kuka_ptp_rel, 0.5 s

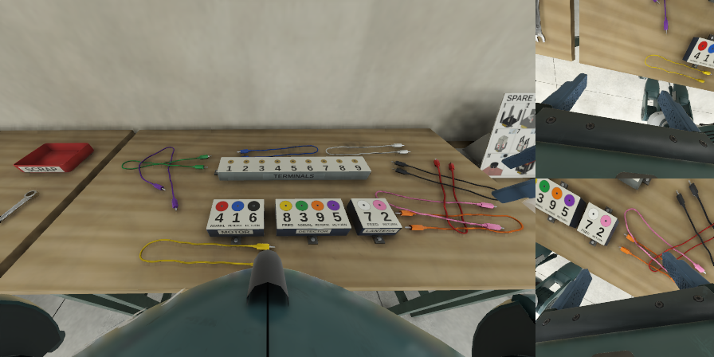R joints 128 100 -96 118 107 -101 -18, 325 -415 213, 27 24 -93, 67 -75 0, 110. L joints 18 133 2 108 136 -97 14, 294 397 324, 0 0 -100, 0 -100 0, 110. Torso joints 349. Base. Head 0 46. Camera 110 0 429, 70 0 -72, 0 -100 0

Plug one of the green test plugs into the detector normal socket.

L: PTP_REL {A1 -0.05, A2 0.03, A3 0.04, A4 -0.01, A5 0.02, A6 0.01, A7 0.02}
SET_base({forward 4.1, left 60.1, turn_left 0.08})
